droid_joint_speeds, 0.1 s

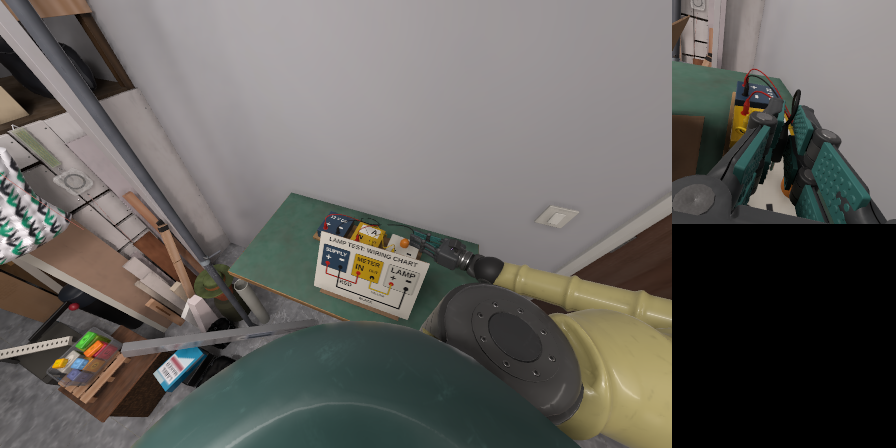R joints 89 132 48 131 -138 22 -165, 359 -545 189, 95 25 -18, 25 -97 -1, 12. Torso joints 829. Base. Head -34 49. Camera 115 -44 815, 55 -36 -75, -55 -83 0

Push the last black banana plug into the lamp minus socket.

[0.52, 0.02, -0.70, -0.33, -0.25, 0.54, -0.20, 1.00, 0.019, 0.000, 0.000, 0.00, 0.00, 0.00]
